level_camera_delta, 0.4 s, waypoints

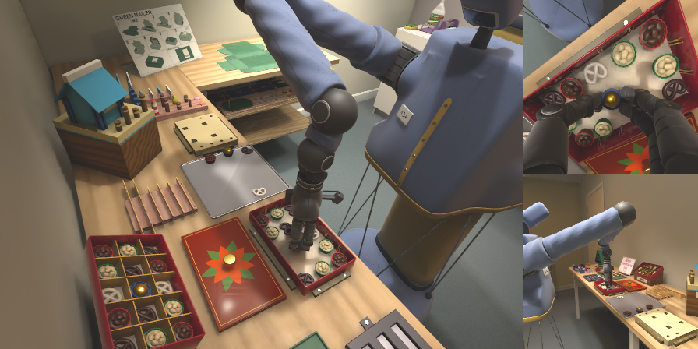R 128 638 510, -1 100 0, -9 0 -100, 29, tips 0 -27 176, 15 25 178, -15 25 177. Base. Camera 674, 3 65 76, 100 -5 0

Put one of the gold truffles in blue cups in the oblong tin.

R501506499500500500486t500506498i500494498m500496499 B500500500
